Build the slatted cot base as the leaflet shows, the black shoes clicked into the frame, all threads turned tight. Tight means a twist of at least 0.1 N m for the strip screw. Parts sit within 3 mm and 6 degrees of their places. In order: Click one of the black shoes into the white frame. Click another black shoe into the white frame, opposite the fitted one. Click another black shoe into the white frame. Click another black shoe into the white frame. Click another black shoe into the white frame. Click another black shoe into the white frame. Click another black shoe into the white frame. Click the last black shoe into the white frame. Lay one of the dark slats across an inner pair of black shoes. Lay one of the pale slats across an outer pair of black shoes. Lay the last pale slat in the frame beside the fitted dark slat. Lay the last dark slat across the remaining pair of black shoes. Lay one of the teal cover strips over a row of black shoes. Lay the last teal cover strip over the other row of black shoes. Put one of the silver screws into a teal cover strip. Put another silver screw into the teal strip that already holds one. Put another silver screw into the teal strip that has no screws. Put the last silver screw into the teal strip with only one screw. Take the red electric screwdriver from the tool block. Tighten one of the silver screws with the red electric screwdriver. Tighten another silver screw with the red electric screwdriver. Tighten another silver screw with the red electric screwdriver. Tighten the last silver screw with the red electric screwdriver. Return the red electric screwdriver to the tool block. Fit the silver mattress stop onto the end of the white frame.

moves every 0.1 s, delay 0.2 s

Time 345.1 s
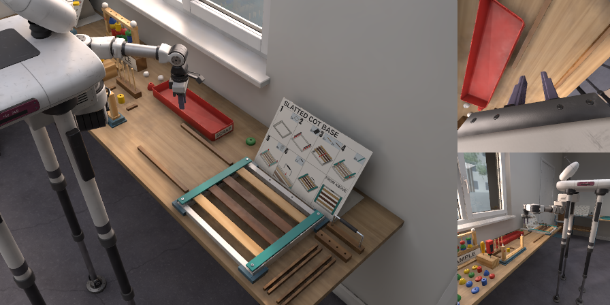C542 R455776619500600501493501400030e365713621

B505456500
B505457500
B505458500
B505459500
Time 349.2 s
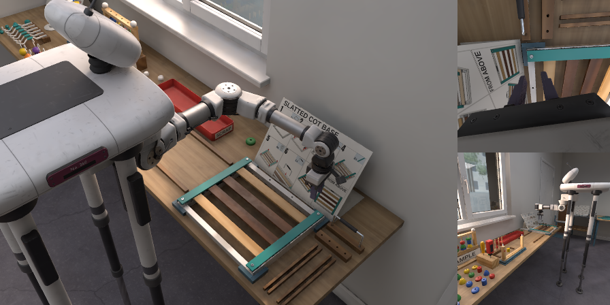C542 R577794515499600501436500423030e500724560

R529507479500506499500
R519505488499504499500
R510502496
R503501500
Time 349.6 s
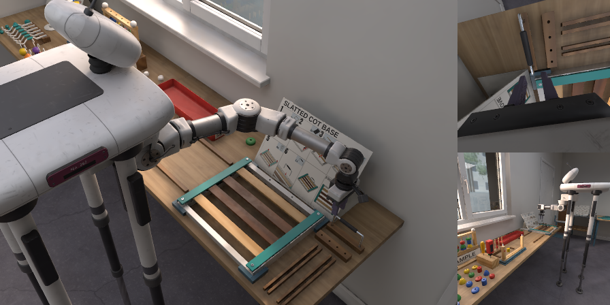C542 R593798502499600501427500432030e513727542

hold
hold
hold
hold
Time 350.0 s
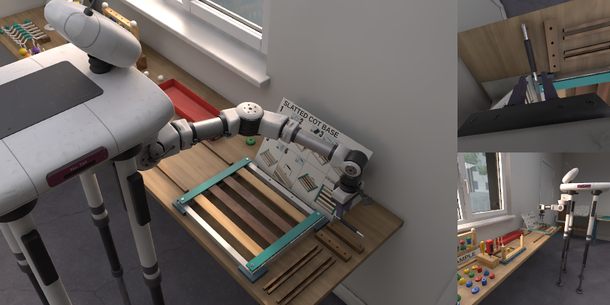C542 R595798501500600500426500433030e514727539

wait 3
R506505493
R511511486500501500500
R512517484
R511520487
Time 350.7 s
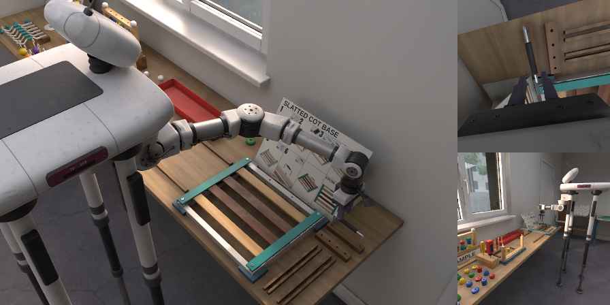C542 R597800499500600500426500433030e515728538

R506520493
R502517498
R501509500
hold
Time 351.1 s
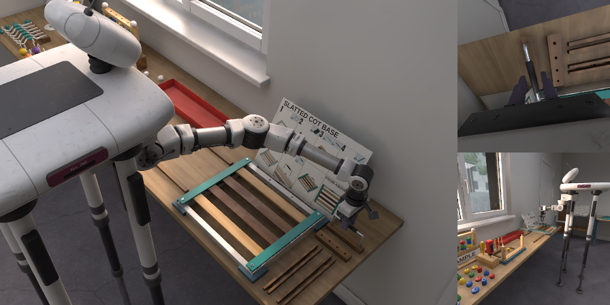C542 R600809494500600500425500433030e519733529

R500500500
R500500500500500500470
hold
hold
hold
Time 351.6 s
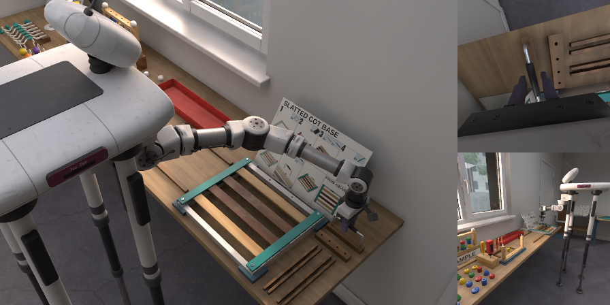C542 R601810494500600500425500434025e519733529

hold
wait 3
R500489500
R498477501
R491468508501500501500
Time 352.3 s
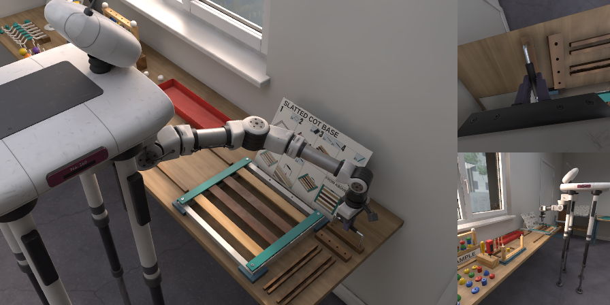C542 R601810494500600500425500434013e519733529

R483467516
R472476529e479490543
R463487539
R460495544
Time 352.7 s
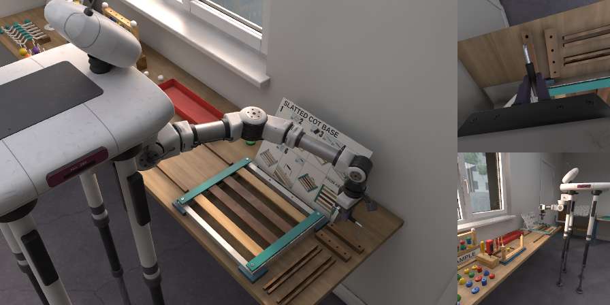C542 R597798498500600501425500434013e516727536

R459499545
R458500545
R458501545
R459503544
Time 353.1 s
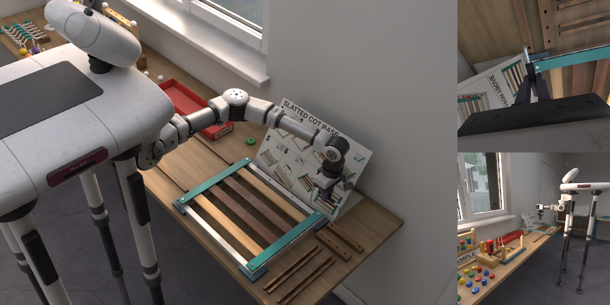C542 R580794515500600501425500434013e502725558

R460506543
R462509541
R465511537
R471512531500499500500
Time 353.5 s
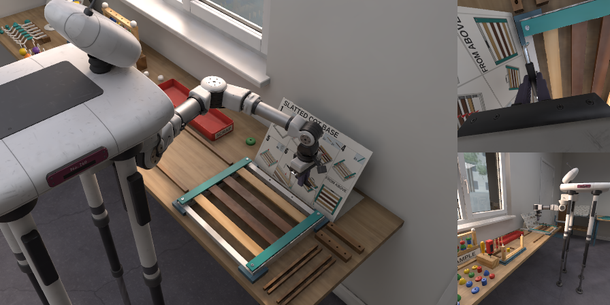C542 R562795534500600500425500434013e482724574

R477511526
R482509520
R487507514
R494503507
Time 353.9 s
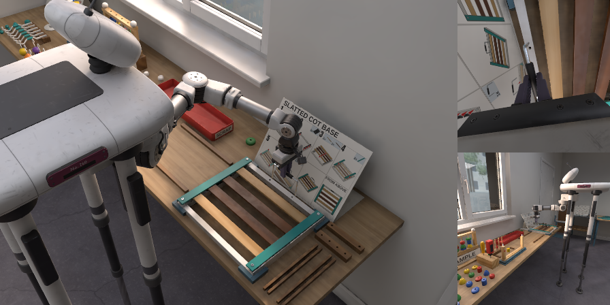C542 R548800549500600500426500433013e465725582

hold
R500500501
hold
hold
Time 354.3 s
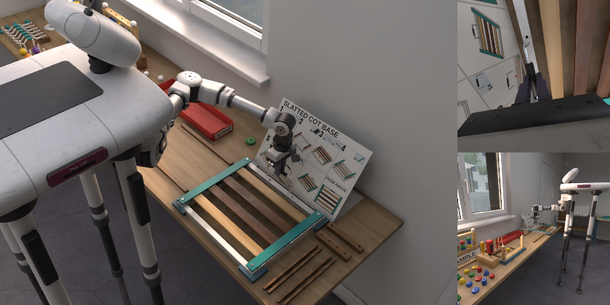C542 R546802552500600500426500433013e463726582

hold
R504502497
R507505495
R506507496
R503506498
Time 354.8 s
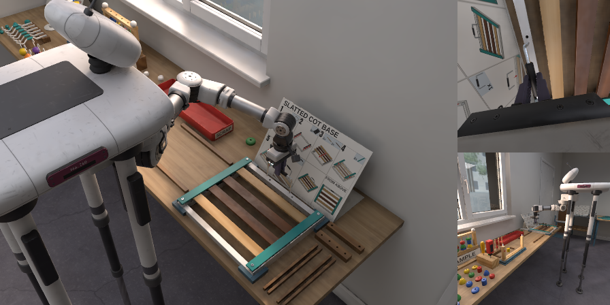C542 R546802551500600500426500433013e463726582

R501503499
hold
hold
R500501499
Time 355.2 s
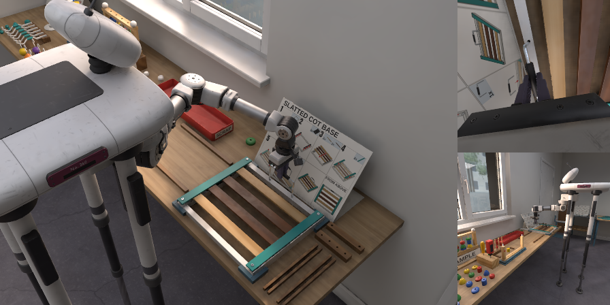C542 R548804550500600500426500433013e466727581

R500501498
R500502498
R500503499e499506500
R500503500
R500503500
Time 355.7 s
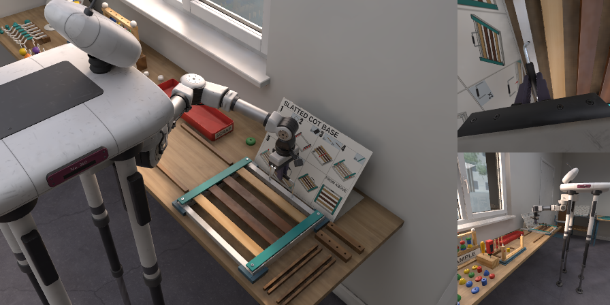C542 R548805549500600500426500433013e466728581

R500503500
R500503500
hold
hold
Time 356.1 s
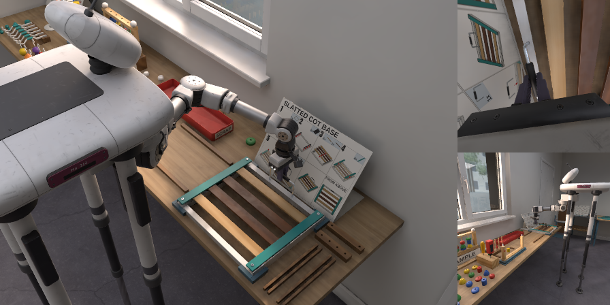C542 R548806549500600500426500433013e466729581

hold
R500503500
R499506500
R499507500
R500506500
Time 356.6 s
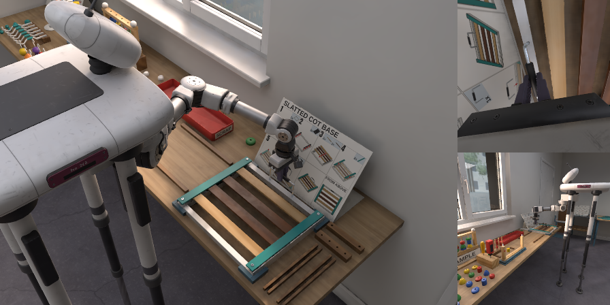C542 R548807549500600500426500433013e466730581

R500505500
R500504500
hold
hold
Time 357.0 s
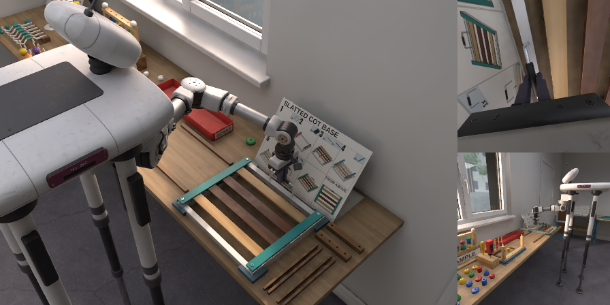C542 R548810549500600500426500433013e466731581

R499502500
R499501499500500500517
hold
hold
R500500500
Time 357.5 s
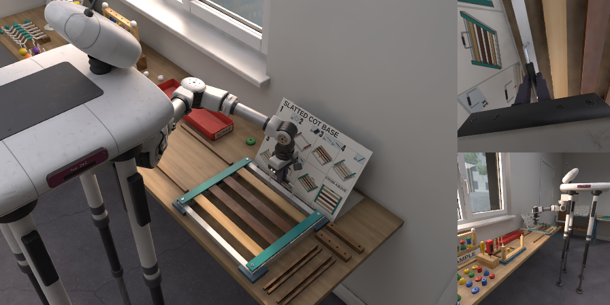C542 R548810549501600500426501433013e466731581

R501498500
R500488500
R499476499500500500540
R494464495
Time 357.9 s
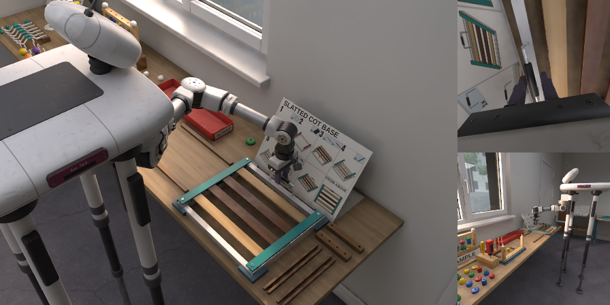C542 R548809549500600500426500433030e466731581

R488457489
R480457483
R474461478
R473465477500500501500
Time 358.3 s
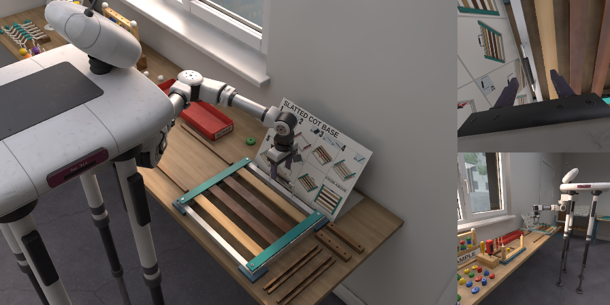C542 R546795547501600500426500433070e463723582

R475468477
R481476483
R487484489
R494493495
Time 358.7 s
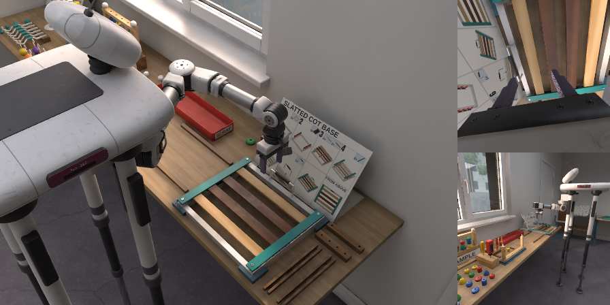C542 R535779537501600500426501433070e458714584

R498498498
hold
hold
hold
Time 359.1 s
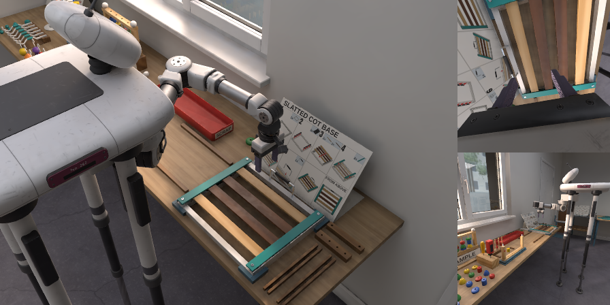C542 R531775534500600500426500433070e456712584

hold
hold
hold
hold
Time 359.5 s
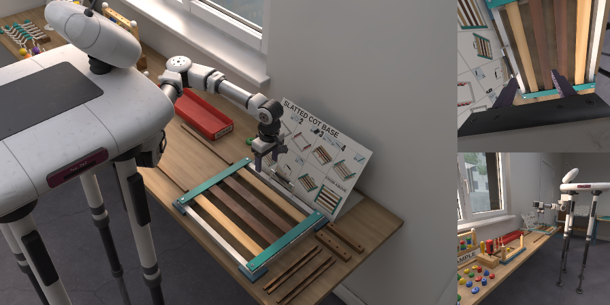C542 R531775534500600500426500433070e456712584

hold
hold
hold
hold
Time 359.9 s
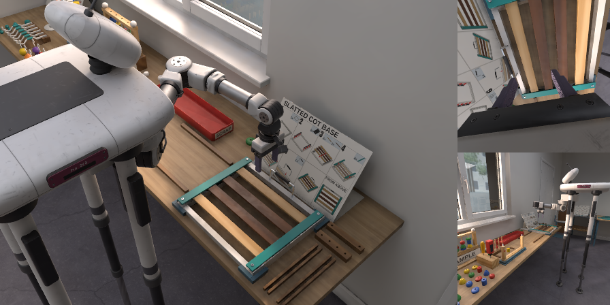C542 R531775534500600500426500433070e456712584

done
